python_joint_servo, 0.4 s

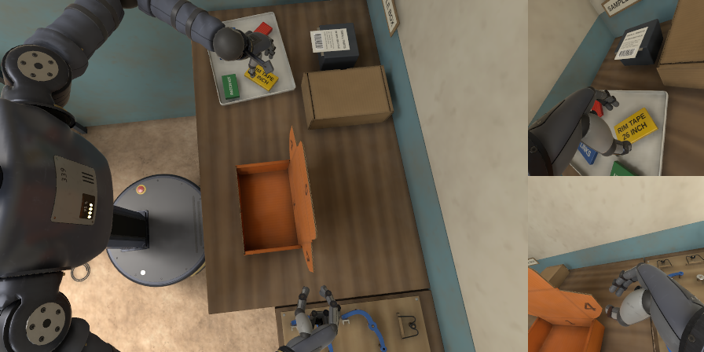R joints 21 41 1 104 73 -65 42, 578 -259 183, 13 81 -57, 99 -17 0, 22, tips 15 28 124, 23 65 125, 6 65 125, -10 40 66, -21 39 60. L joints 56 65 -62 110 39 -91 89, 530 390 82, 0 0 -100, -67 -74 0, 68, tips 15 -7 125, 23 -90 126, 6 -91 125, -10 -40 65, -21 -39 59. Torso joints 674. Base. Camera 474 -149 902, 3 23 -97, 99 -12 0
right.servo_j([0.375, 0.719, 0.009, 1.817, 1.272, -1.133, 0.728])
right.gripper.move(0.022)
right.move_thumb(0.015, 0.028, 0.124)
right.move_index(0.023, 0.065, 0.125)
right.move_middle(0.006, 0.065, 0.125)
right.move_ring(-0.010, 0.040, 0.066)
right.move_little(-0.021, 0.039, 0.060)
left.servo_j([0.975, 1.128, -1.084, 1.928, 0.673, -1.591, 1.552])
left.gripper.move(0.068)
left.move_thumb(0.015, -0.007, 0.125)
left.move_index(0.023, -0.090, 0.126)
left.move_middle(0.006, -0.091, 0.125)
left.move_ring(-0.010, -0.040, 0.065)
left.move_little(-0.021, -0.039, 0.059)
torso.move(0.674)
base.move(0.000, 0.000, 0.000)

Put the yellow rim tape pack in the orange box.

right.gripper.move(0.023)
right.move_index(0.024, 0.065, 0.125)
right.move_ring(-0.011, 0.040, 0.066)
left.servo_j([0.889, 1.111, -1.116, 1.886, 0.593, -1.503, 1.597])
left.gripper.move(0.073)
left.move_thumb(0.015, -0.003, 0.124)
left.move_index(0.023, -0.091, 0.125)
left.move_middle(0.006, -0.092, 0.125)
left.move_ring(-0.010, -0.040, 0.066)
left.move_little(-0.021, -0.039, 0.060)
